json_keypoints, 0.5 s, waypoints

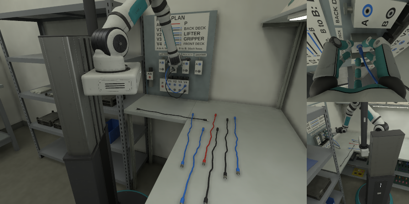R 408 613 331, 15 96 -23, -78 -3 -63, 47, tips 0 -31 147, 29 -10 146, 18 27 147, -18 26 146, -29 -9 147. Base. Camera 224 -713 530, 1 93 -37, 100 -2 -2
{"arm": {"points": [390.0, 498.1, 358.6, 434.5, 614.3, 352.2, 382.3, 612.6, 310.0], "thumb": [0.0, -30.5, 146.7], "index": [28.8, -9.5, 146.4], "middle": [17.9, 27.0, 146.5], "ring": [-17.9, 26.2, 146.3], "little": [-28.7, -9.4, 146.9]}, "base": [0.0, 0.0, 0.000]}

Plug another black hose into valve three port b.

{"arm": {"points": [391.0, 479.7, 368.8, 437.7, 594.7, 360.7, 386.6, 594.0, 320.2], "thumb": [0.0, -29.9, 146.7], "index": [28.4, -9.6, 146.4], "middle": [18.4, 24.6, 146.9], "ring": [-18.0, 25.0, 146.7], "little": [-28.7, -9.6, 146.8]}, "base": [0.1, 0.0, 0.000]}
